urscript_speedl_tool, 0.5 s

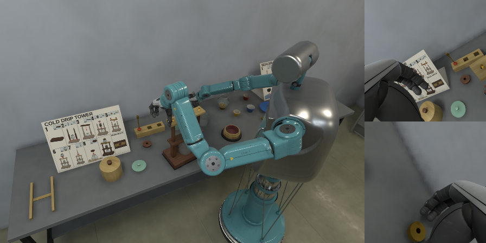R 83 1077 1385, 1 100 0, -81 0 58, 51, tips 15 14 124, 21 79 125, 4 79 125. L -75 656 777, 1 100 0, 70 0 -72, 74, tips 15 -2 124, 21 -91 126, 4 -91 125. Base. Camera 1104, 1 65 76, 100 -2 0

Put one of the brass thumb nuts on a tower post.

speedl(in_tool([0.001, 0.000, 0.018, 0.00, 0.00, 0.00]), a=5) # right
rq_move(121) # right
set_thumb([0.000, 0.000, 0.000]) # right
set_index([0.000, 0.000, 0.000]) # right
set_middle([0.000, 0.000, 0.000]) # right
speedl(in_tool([0.000, 0.000, 0.000, 0.00, 0.00, 0.00]), a=5) # left
rq_move(57) # left
set_thumb([0.000, 0.000, 0.000]) # left
set_index([0.000, 0.000, 0.000]) # left
set_middle([0.000, 0.000, 0.000]) # left
set_base([0.000, 0.000, 0.000])
